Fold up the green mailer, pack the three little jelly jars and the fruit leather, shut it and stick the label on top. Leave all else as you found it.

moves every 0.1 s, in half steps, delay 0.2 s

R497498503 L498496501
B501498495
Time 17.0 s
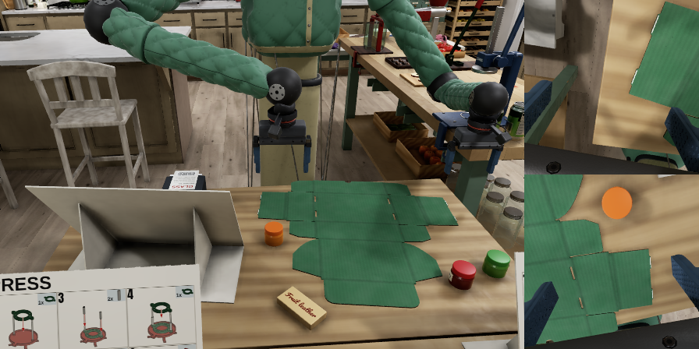C528 R509615473500600500400500502110e398529527 L644634500500600500400500502110e669607621

B502493483
R496496501 B503487466
L491494502 B505481450
B506476439
B507473432
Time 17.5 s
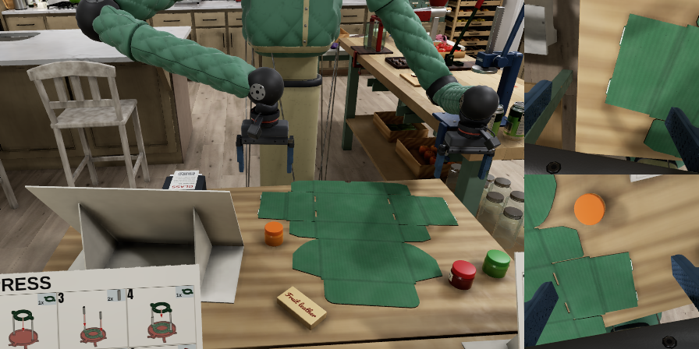C528 R488615475499600500401499511110e381529538 L625634489499600500401499510110e660607607

B507472427
B507473429
B506476438
B505479448
B503486465
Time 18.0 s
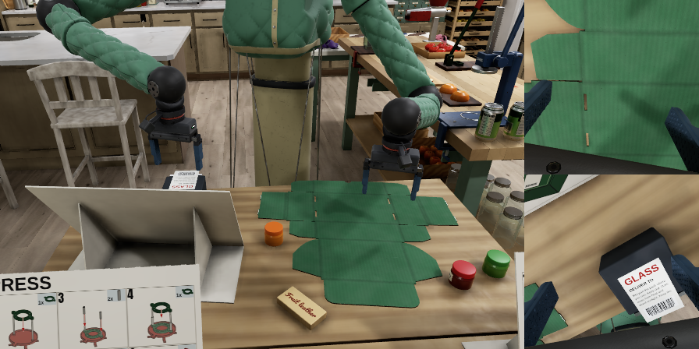C528 R431615487500600500406500534110e344529573 L567633468500600500406500534110e631607575

B501493482
hold
hold
hold
hold
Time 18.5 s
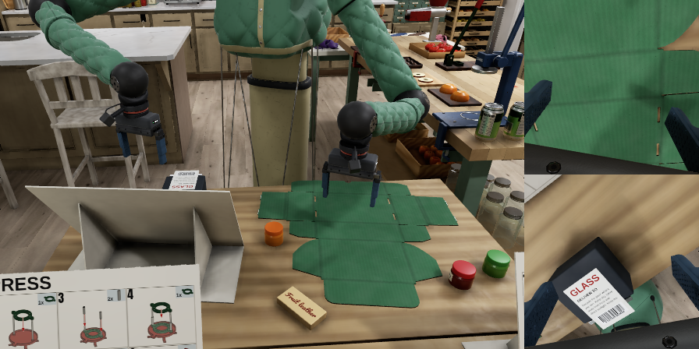C528 R417615493500600500408500540110e335529585 L552633465500600500408500540110e621607568

hold
hold
hold
hold
hold
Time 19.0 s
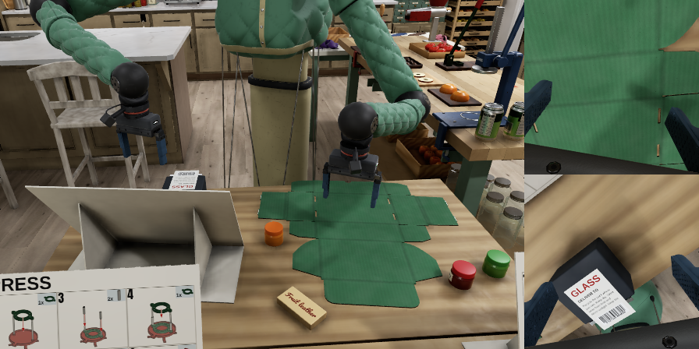C528 R416615493500600500408500540110e335529585 L551633465500600500408500540110e621607568

hold
hold
R503500503499500498500
R511502504499502496500
R522508504499504493500e512508487
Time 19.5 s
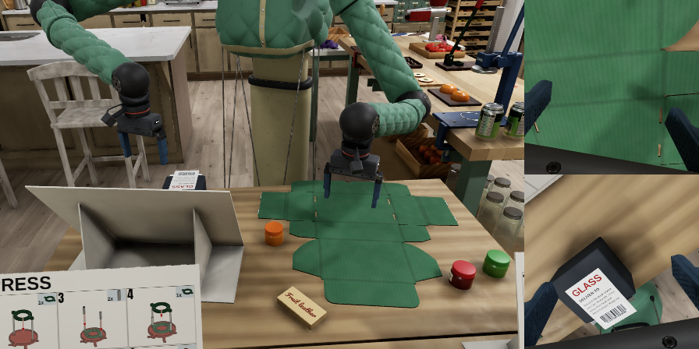C528 R417615492500600500408500540110e335529585 L552634465500600500408500540110e621607568

R536512505499504490500e514510485
R548516506497506487500e517512483
R559518507497508484500e518518484
R572522509497510481500e521520482
R581526511499512477500e523522480
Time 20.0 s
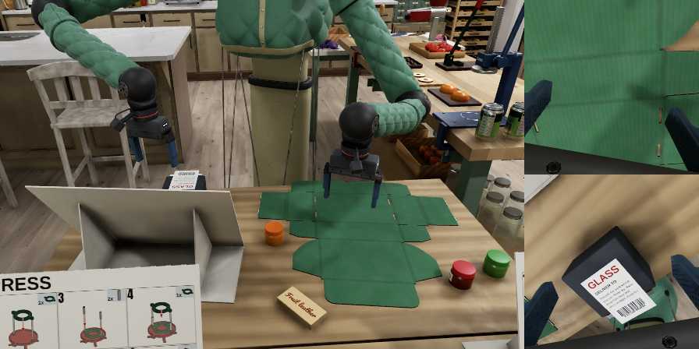C528 R427619493510600498411509544110e337531583 L552634465500600500408500540110e621607568

R591526513500516473500e525528480
R599522517501518470500e527528479
R609522522501518467500e528528478
R619522524503520463500e531532478
R624518527506524461500e536534477
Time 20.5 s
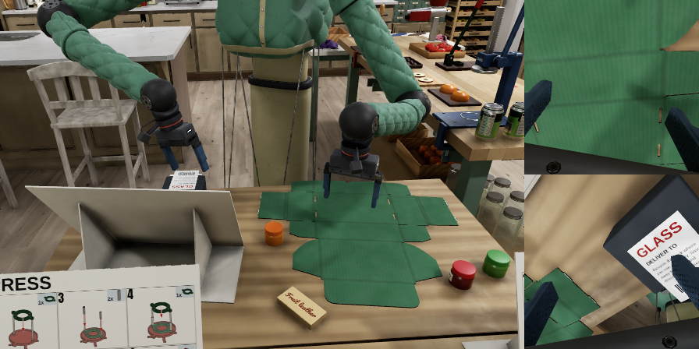C528 R452626496532595496422529556110e343536578 L552634465500600500408500540110e621607568

R627514530508526461500e537534476
R631508535511528458500e540538476
R633504538514530456500e541540477
R633496540519530455500e544540478
R635492542522532452500e547544478
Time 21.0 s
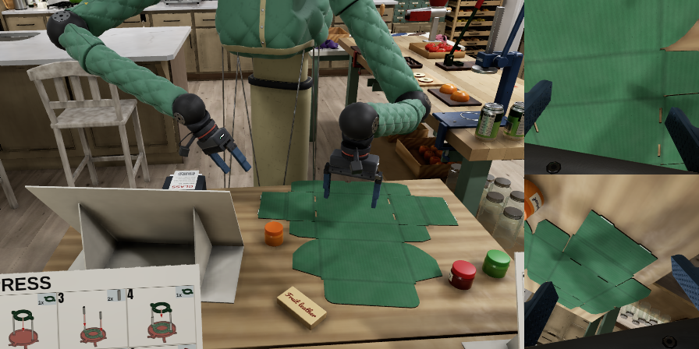C528 R485630503562578492452546575110e351544573 L552634465500600500408500540110e621607568

R632486545526534451500e548546479
R623482544529534451500e548548482
R617476544532534451500e551550485
R614472546535536449500e552556489
R606466546538536449500
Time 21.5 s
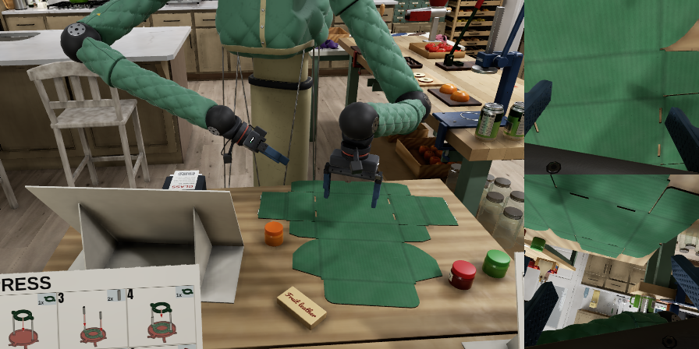C528 R518627514586549485496536593110e363552566 L552634465500600500408500540110e621607567

R594468540540536452500e549566502
R584468538540534452500e551566504
R577468539542534450500e552566505
R563472538543534452500e552562505
R554474535545534451500e554548498
